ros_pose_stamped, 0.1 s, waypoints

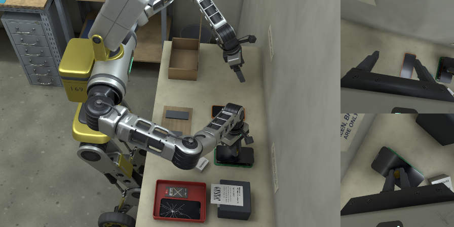R 524 -119 56, 19 -15 -97, -64 -77 0, 15. L 532 200 184, 43 0 -90, 1 -100 0, 95. Base. Camera 334 -896 1286, -6 61 -79, 100 10 0
right_pose: {position: {x: 0.5241, y: -0.1187, z: 0.0559}, orientation: {x: 0.933, y: -0.339, z: 0.116, w: 0.041}}
right_gripper: {position: 0.0146}
left_pose: {position: {x: 0.5324, y: 0.2000, z: 0.1841}, orientation: {x: -0.975, y: -0.003, z: -0.223, w: 0.001}}
left_gripper: {position: 0.0955}
base: {forward: 0.0000, left: 0.0000, turn_left: 0.000}

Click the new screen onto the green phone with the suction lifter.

right_pose: {position: {x: 0.5266, y: -0.1198, z: 0.0454}, orientation: {x: 0.933, y: -0.339, z: 0.118, w: 0.041}}
right_gripper: {position: 0.0000}
left_pose: {position: {x: 0.5326, y: 0.1994, z: 0.1841}, orientation: {x: -0.974, y: 0.001, z: -0.226, w: 0.001}}
base: {forward: -0.0003, left: 0.0000, turn_left: 0.000}
